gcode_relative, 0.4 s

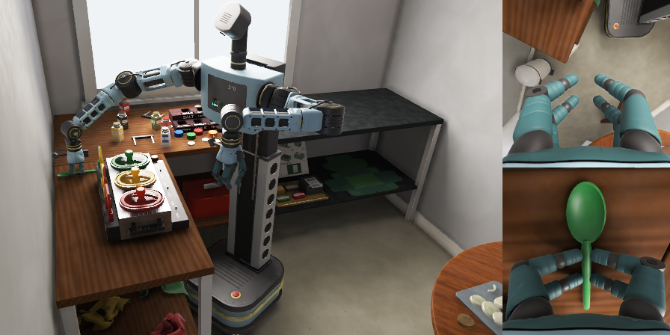R 481 -523 -9, 0 0 -100, -50 -86 0, 7, tips 19 -11 108, 19 12 108, -19 12 108, -19 -12 108. L 418 281 279, 0 0 -100, -100 4 0, 21, tips 19 19 131, 19 -19 131, -19 -19 131, -19 19 131. Base. Camera 1343 1040 1013, -70 -51 -49, -62 78 6

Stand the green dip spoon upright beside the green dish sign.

T1 G91 G1 X0.2 Y-0.2 Z28.6 A0.0 B0.0 C0.0 S3.8
T2 G91 G1 X1.0 Y-12.2 Z5.7 A0.1 B-1.9 C10.6 S21.5
